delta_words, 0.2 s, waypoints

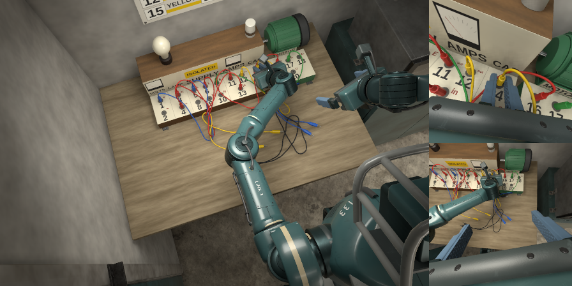R 258 792 417, -24 84 48, 84 -7 54, 110. L 79 1119 684, -37 62 69, 88 0 47, 15. Base. Camera 2051, -7 94 33, 100 8 0

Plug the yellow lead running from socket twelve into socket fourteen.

R right 0 tipaway 0 L down 5 cw 1 close 15 B500500500
